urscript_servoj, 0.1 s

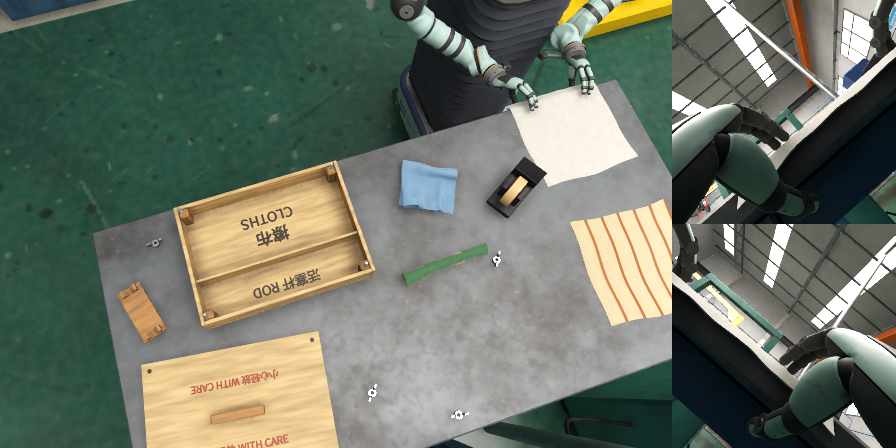R joints 6 28 -61 84 -91 -68 153, 387 -99 835, 88 22 -42, 41 10 91, 60, tips 13 3 105, 17 76 105, 3 76 105. L joints 16 27 -75 83 -74 -80 151, 388 67 835, 88 -22 -42, -41 10 -91, 60, tips 13 -3 104, 18 -76 105, 3 -76 105. Torso joints 337. Base. Camera 935 -856 2091, -29 11 -95, 31 95 1
servoj([0.0979, 0.4802, -1.0687, 1.4743, -1.5963, -1.1837, 2.6670]) # right
rq_move(65) # right
set_thumb([0.013, 0.003, 0.105]) # right
set_index([0.017, 0.076, 0.105]) # right
set_middle([0.003, 0.076, 0.105]) # right
servoj([0.2743, 0.4694, -1.3170, 1.4441, -1.2969, -1.3978, 2.6440]) # left
rq_move(65) # left
set_thumb([0.013, -0.003, 0.104]) # left
set_index([0.018, -0.076, 0.105]) # left
set_middle([0.003, -0.076, 0.105]) # left
set_torso([0.337])
set_base([0.000, 0.000, 0.0000])

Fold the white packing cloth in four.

servoj([0.0953, 0.4851, -1.0677, 1.4843, -1.5942, -1.1812, 2.6612]) # right
rq_move(80) # right
set_thumb([0.013, 0.006, 0.105]) # right
set_index([0.017, 0.070, 0.106]) # right
set_middle([0.003, 0.071, 0.105]) # right
servoj([0.2714, 0.4702, -1.3176, 1.4493, -1.2972, -1.3992, 2.6407]) # left
rq_move(85) # left
set_thumb([0.013, -0.009, 0.104]) # left
set_index([0.018, -0.070, 0.105]) # left
set_middle([0.004, -0.071, 0.105]) # left
set_base([0.000, 0.000, 0.0001])
